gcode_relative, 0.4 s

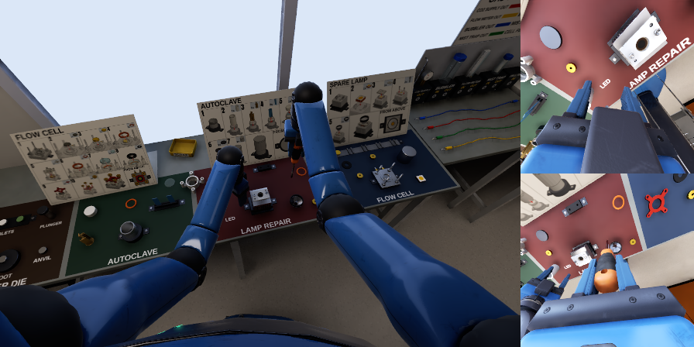R 647 -87 264, -1 1 -100, 4 -100 -1, 32. L 546 116 117, 0 0 -100, -64 -77 0, 56. Base. Camera 103 3 910, 57 3 -82, 6 -100 0

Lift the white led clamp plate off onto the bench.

T1 G91 G1 X15.6 Y-87.0 Z4.4 A0.1 B0.1 C-8.9 S0.2
T2 G91 G1 X26.5 Y-63.5 Z3.3 A0.3 B0.3 C-24.6 S56.1
